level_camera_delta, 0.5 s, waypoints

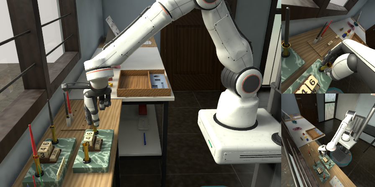R -193 506 914, 1 100 0, -28 0 96, 3, tips 15 53 175, 40 72 178, 10 82 177, -14 59 88, -31 58 79. Base. Camera 592, 0 39 92, 100 1 0

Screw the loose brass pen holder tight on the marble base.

R500500500500500500497t510512498i492499499m499488498r500500499l500500500 B500500500
